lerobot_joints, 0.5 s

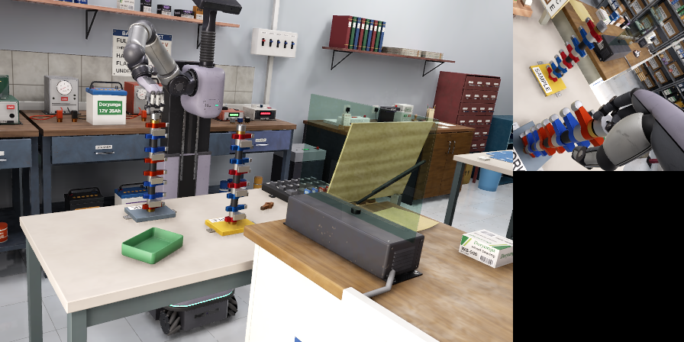R joints 162 40 -20 77 4 -46 -58, 502 -442 345, 0 0 -100, 97 26 0, 27, tips 13 11 104, 14 65 105, 5 37 62, -8 34 55. Torso joints 810. Base. Camera 1915 -1071 586, -77 58 -26, 58 81 10
{"j1.pos": 161.8, "j2.pos": 39.6, "j3.pos": -20.3, "j4.pos": 77.0, "j5.pos": 3.6, "j6.pos": -46.1, "j7.pos": -58.2, "grip.pos": 34, "thumb_x.pos": 12.8, "thumb_y.pos": 11.3, "thumb_z.pos": 104.1, "index_x.pos": 13.9, "index_y.pos": 65.5, "index_z.pos": 105.2, "middle_x.pos": 5.3, "middle_y.pos": 36.9, "middle_z.pos": 62.1, "ring_x.pos": -8.2, "ring_y.pos": 33.8, "ring_z.pos": 55.2, "t1.pos": 810.2, "forward.pos": 0.0, "left.pos": 0.0, "turn_left.pos": 0.0}

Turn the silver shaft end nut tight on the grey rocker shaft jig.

{"j1.pos": 152.7, "j2.pos": 39.9, "j3.pos": -14.8, "j4.pos": 66.8, "j5.pos": 4.9, "j6.pos": -49.3, "j7.pos": -57.3, "grip.pos": 37, "thumb_x.pos": 12.7, "thumb_y.pos": 10.6, "thumb_z.pos": 104.1, "index_x.pos": 12.1, "index_y.pos": 69.0, "index_z.pos": 105.3, "middle_x.pos": 5.3, "middle_y.pos": 36.4, "middle_z.pos": 61.6, "ring_x.pos": -8.2, "ring_y.pos": 33.6, "ring_z.pos": 55.4, "t1.pos": 810.3, "forward.pos": 0.2, "left.pos": -0.2, "turn_left.pos": 0.0}
